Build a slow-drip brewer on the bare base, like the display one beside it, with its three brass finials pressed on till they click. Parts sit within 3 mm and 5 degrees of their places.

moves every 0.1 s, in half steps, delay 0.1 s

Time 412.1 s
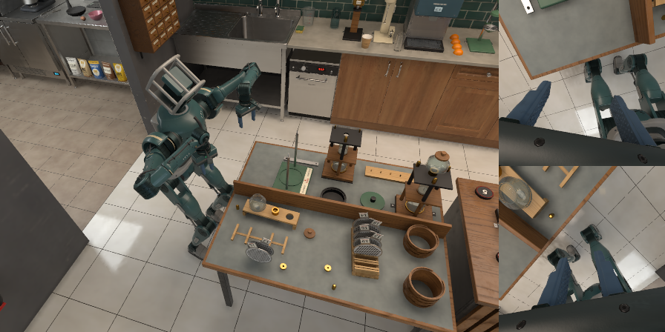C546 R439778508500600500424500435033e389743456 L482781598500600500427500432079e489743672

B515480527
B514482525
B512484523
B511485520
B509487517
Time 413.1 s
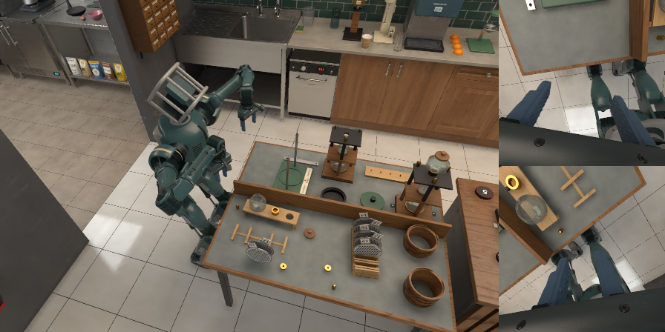C546 R455778497500600500435500424033e414743437 L484781593500600500438500422079e479743666

hold
hold
hold
hold
hold
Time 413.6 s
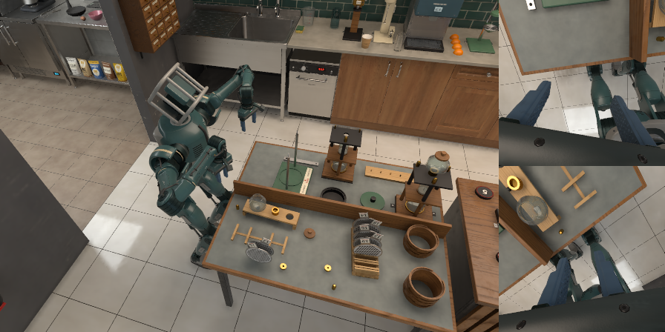C546 R456778496500600500435500424033e415743437 L484781592500600500438500421079e479743666

R504504501500502500503 L499504496500500500497
R522520504500506500500 L495520478
R544540505500512500500 L490542455500498500494
R564560505500518500500 L486560435
R576572508500520500506 L483570424500496500496
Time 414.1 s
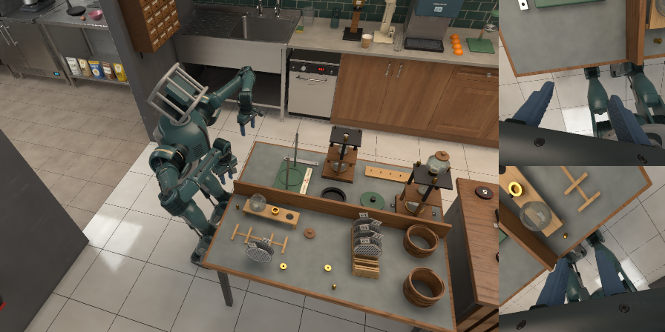C546 R462784497500600500430499428036e418744437 L482787586500600500439500421072e482743662

R580576509500522500500 L481574418e548502418
R580576509499524498503 L481576418498496501496e542502414
R580574509499522498500 L483574417498496501500e540514408
R582574508501522497503 L483574417498496501496e537526403
R582576508501524497500 L481576418498496501500e530530401
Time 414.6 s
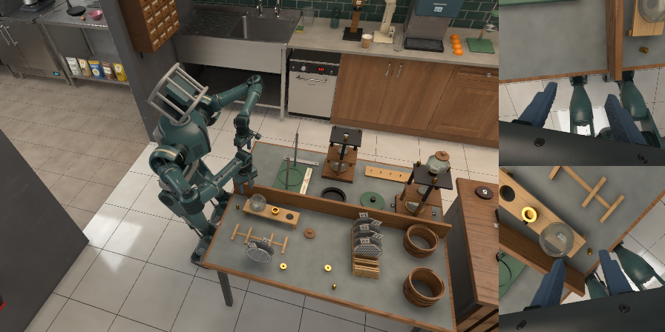C546 R484805500499600499417499444048e433750443 L477807564500600500442500419060e494745640

R580576509499524498503 L481576418498496501496e522530401
R581574510499522498500 L483574417
R583576510502522499504 L483574419499496498495
R582576508501522497500 L483576419499496498500
R578574507499522498500e548538552 L483576417498496501496
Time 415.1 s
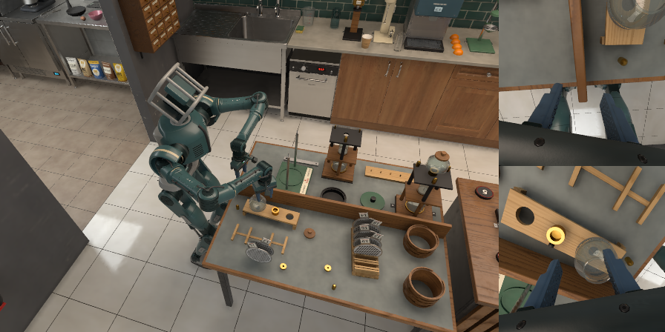C546 R506825502499600500407499463055e447760453 L472828542500600501445501417051e500754612

R565574507499522498500e540534548 L483574417498496501500
R548570506499520498503 L484574421499496498497
R526556502499514498500 L487574433499496498500
R511538501501508497500 L491572450
R503520501 L496560474498498501500
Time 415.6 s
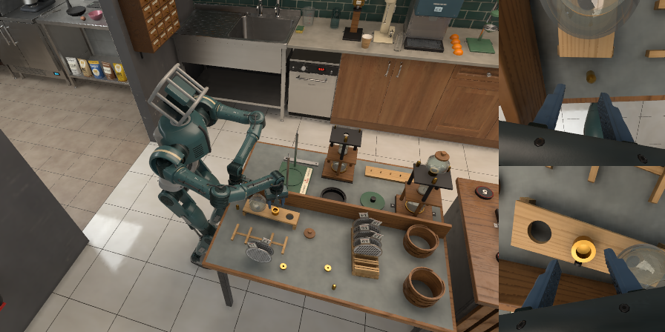C546 R519843504500600500402500479058e457770465 L467848522500600501448500415044e496768589

R500506500500502500500 L500542492
R500500500 L502520499
hold
hold
hold
L496514499499498498500
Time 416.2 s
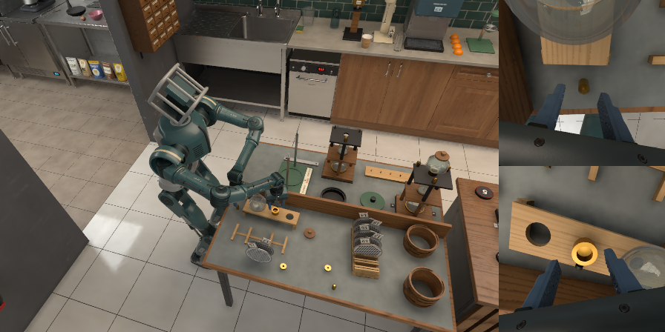C546 R519845504500600500402500481058e457771465 L466856520500600500448500415044e494774585

L489530497
L489538499
L496542501
L500542500
L500538500
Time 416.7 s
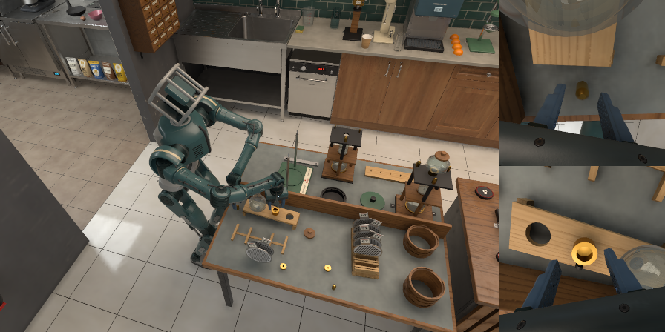C546 R519845504500600500402500480058e457771465 L465863520500600500449500414044e493779584

L500522500
hold
hold
hold
L502500499502500499460
L500500500502500499460
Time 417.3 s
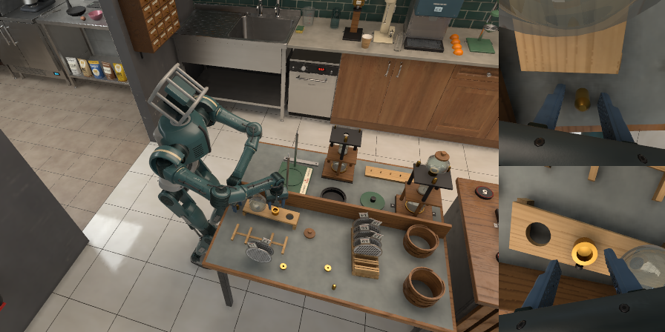C546 R519845504500600500402500481058e457771465 L465869520500600500449500414044e492782583

L500500500500500500460
L500500500500500500465
hold
hold
hold
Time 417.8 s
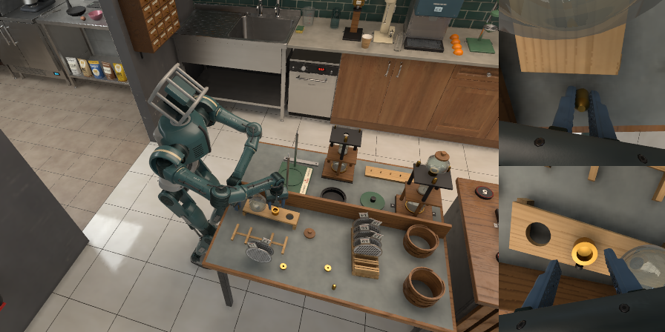C546 R519845504500600500402500481058e457771465 L465869520501600500449501414017e491782583

hold
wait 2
R495512506
R492526509
R494536508
R497538503
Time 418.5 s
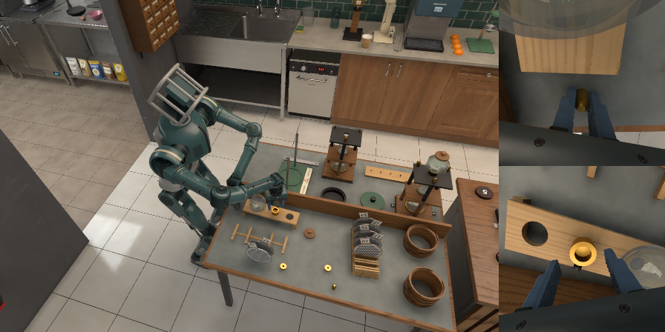C546 R518847505500600500402500481058e457773465 L465869520501600500449501414016e491782583

R500538500
R500534500
R500520500
hold
hold
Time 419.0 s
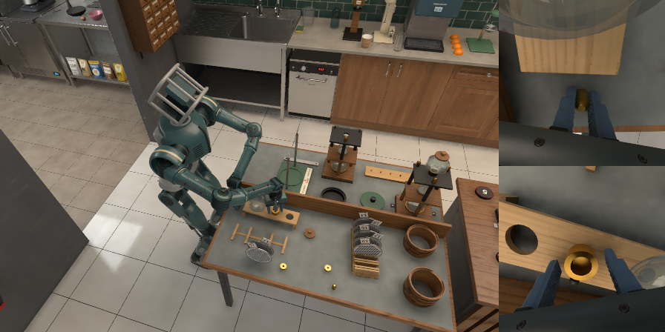C546 R517856505500600500402500480058e457778467 L465869520501600500449501414016e491782583

R500500500500500500467
hold
hold
hold
hold
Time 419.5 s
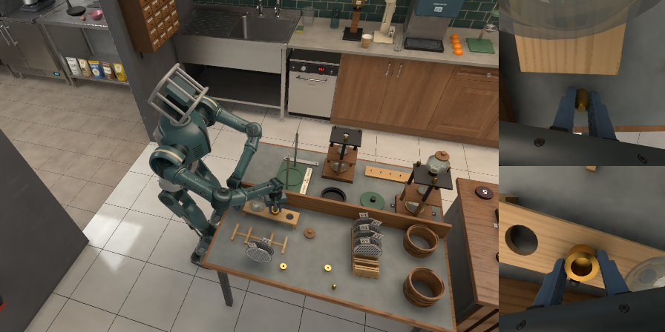C546 R517856505500600500402500480040e457778467 L465869520501600500449501414016e491782583

hold
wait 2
R500472500e498478494 L500468500
R500442500e496462489 L501434504
R496414499499498498500e495452483 L505414522
R487402500500496500500e486448475 L509408541
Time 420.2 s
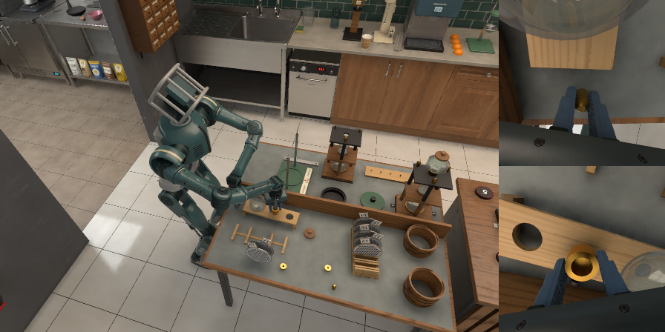C546 R518850505500600500402500480039e457774466 L465862520501600500449501414016e493777584

R470402497500492500500 L514408558
R448412493500486500500 L518414570
R434418489500484500500 L519418574
R431420488501482502500 L517418576
R430422490501482502500e456458461 L517418576
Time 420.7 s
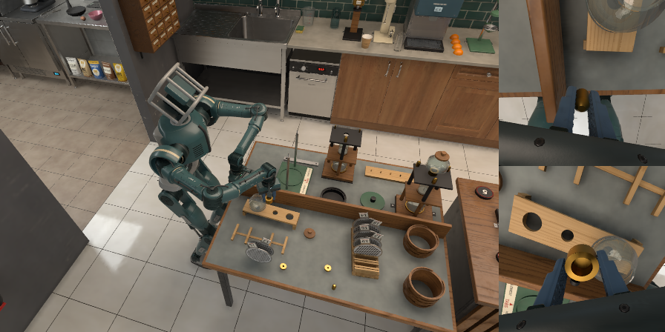C546 R507826503501600500404501471039e449761455 L469838536501600500449500414016e499761602

R430422490501482502500e456458466 L519418576
R430422490500482500500e452460467 L519418576
R430422490500480500500 L519420576500500500500
R430422490501480502500 L519420576e476460598
R432422490501482502500 L519418576e469464596
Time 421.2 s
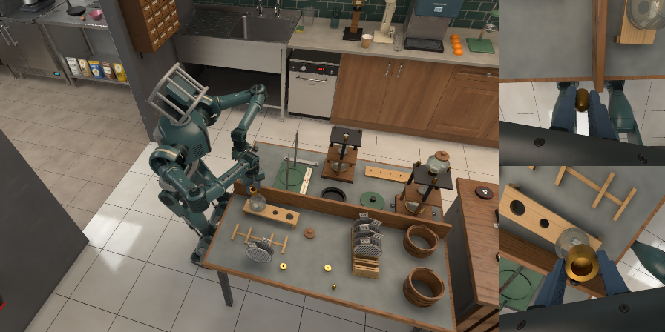C546 R488805501501600500411501455039e436751445 L474815556501600500449500414016e498748627

R432422490499482503500 L519418576e463472591
R430422490498482501500 L519418576e460480588
R430422490500482500500 L519418576e457486583
R432422490501482502500 L519420576e454490575
R438428490501482502500 L518424572e457494564
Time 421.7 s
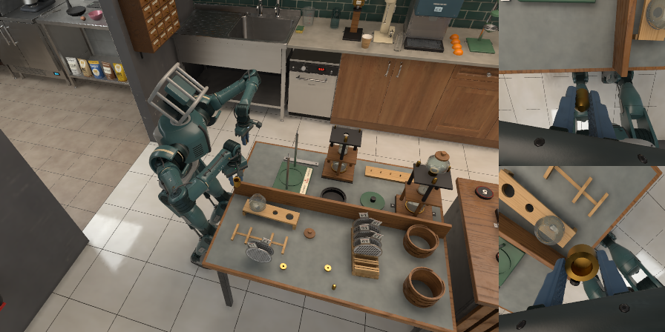C546 R469784498501600500420500440039e423744440 L480793577501600499449500414016e488741652

R446438494501484502500 L518432564e463498549
R458454494501490502500 L512448546e473498534
R474468496500494500500 L510466531e483500520
R487484498500496500500 L505482515e492500509
Le497498503
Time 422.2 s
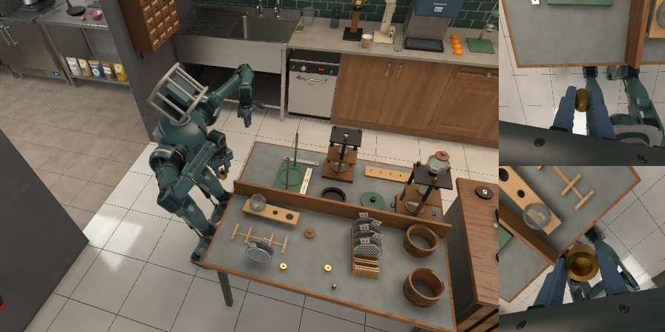C546 R456770496500600500427500431039e415739438 L483777591501600500449500414016e479741665

L503500501
hold
hold
B498503506
B495509518
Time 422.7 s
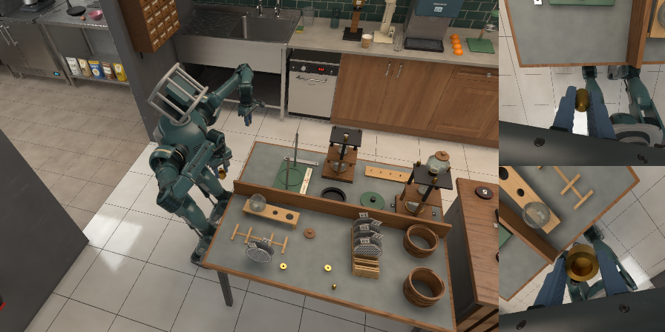C546 R456769496500600500428500431039e415739438 L484776592500600500449500414016e479741665

B491515531
B488520542
B484525552
B482529561
B480531567
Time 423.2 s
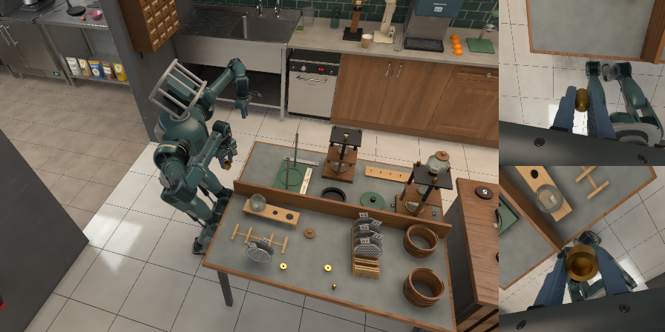C546 R462769513500600500437500422039e428739451 L477776612500600500460500408016e462741684

B479533570
B478534572
B478533571
B479531568
B481529562
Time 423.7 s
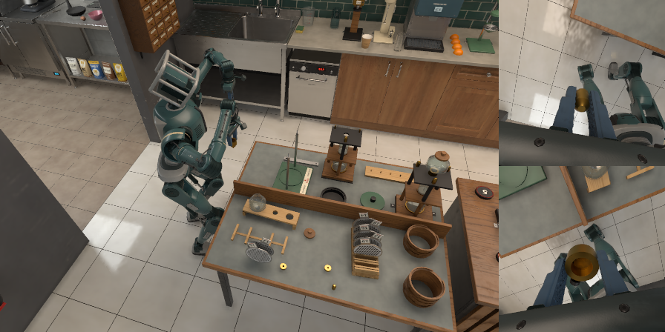C546 R465769553500600500460500408039e449739483 L454777652501600500485500401016e421741718

R500498498 B484526554
B487521545
B490516534
L501498496501500502500 B494510522
B498504510
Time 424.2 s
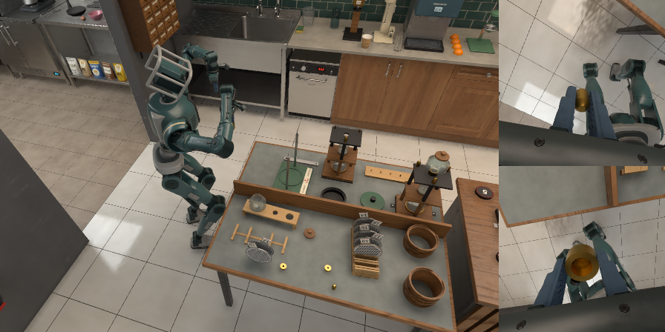C546 R461769581500600500478500402039e459739510 L431777677501600500504500400016e387741735

hold
L501500498500500500500
hold
hold
hold
